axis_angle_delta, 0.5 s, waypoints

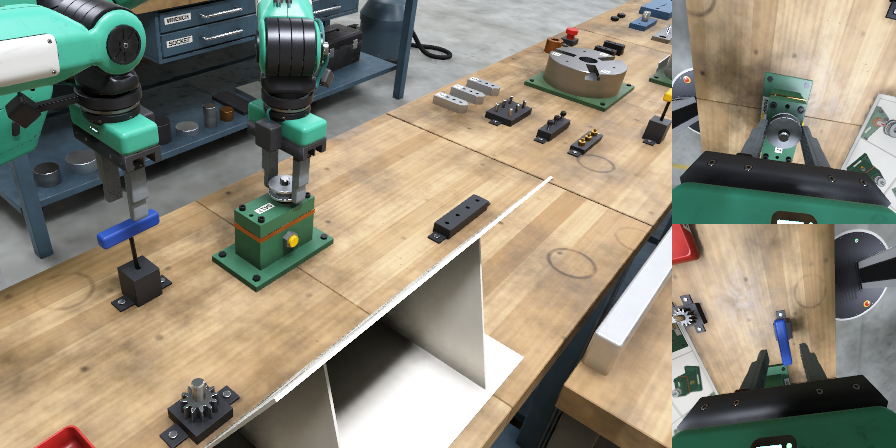R 492 -35 159, -1 0 -100, -97 23 1, 45. L 604 164 117, 0 -1 -100, 97 -24 0, 47. Camera 985 -468 580, -34 74 -58, 88 46 7

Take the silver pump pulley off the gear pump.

right position: 0.0 0.0 0.0; rotation: -0.59 -0.70 -0.41 0.1
left position: 0.2 2.6 4.1; rotation: 0.15 -0.99 0.00 0.4; gripper: 3.8
